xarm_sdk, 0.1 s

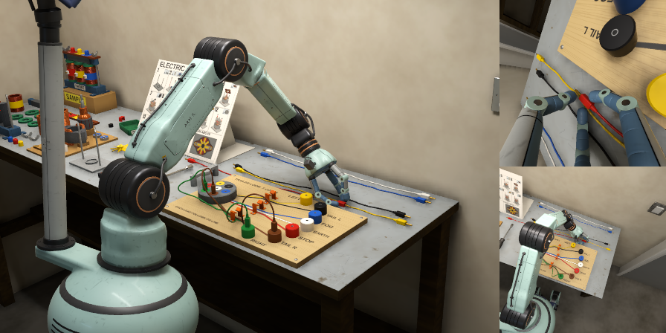R 487 -244 19, -13 -67 -73, 14 72 -68, 23, tips 0 -20 146, 17 9 146, -17 9 146. Base. Camera -943 -977 782, 75 54 -38, 57 -82 -5
arm.set_servo_cartesian([487.2, -243.7, 19.0, -137.1, 0.3, 169.1])
arm.set_gripper_position(139)
arm.move_thumb(0.0, -19.9, 146.5)
arm.move_index(17.3, 9.3, 145.9)
arm.move_middle(-16.9, 9.2, 146.0)
base.move(0.0, 0.0, 0.0)

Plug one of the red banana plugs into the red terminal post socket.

arm.set_servo_cartesian([487.1, -244.3, 19.4, -137.1, 0.3, 169.1])
arm.set_gripper_position(135)
arm.move_thumb(0.0, -17.3, 146.5)
arm.move_index(15.1, 8.9, 146.7)
arm.move_middle(-15.4, 9.1, 146.3)
base.move(0.0, -0.1, 0.0)
